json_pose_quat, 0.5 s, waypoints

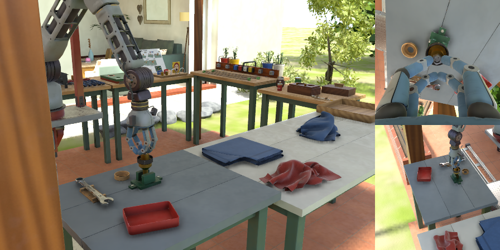R 677 160 138, 0 0 -100, 94 33 0, 14, tips 19 -15 146, 18 15 147, -18 6 143, -18 -6 143. Camera 1692 -492 590, -73 62 -29, 65 76 0
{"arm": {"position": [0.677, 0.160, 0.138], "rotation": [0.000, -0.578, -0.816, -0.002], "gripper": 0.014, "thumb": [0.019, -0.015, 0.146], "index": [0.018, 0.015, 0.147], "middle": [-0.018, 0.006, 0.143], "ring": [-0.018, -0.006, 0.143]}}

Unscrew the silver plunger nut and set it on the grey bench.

{"arm": {"position": [0.689, 0.174, 0.138], "rotation": [-0.003, -0.048, -0.999, -0.002], "gripper": 0.000, "thumb": [0.018, -0.004, 0.141], "index": [0.018, -0.002, 0.139], "middle": [-0.018, -0.001, 0.139], "ring": [-0.018, 0.002, 0.139]}}
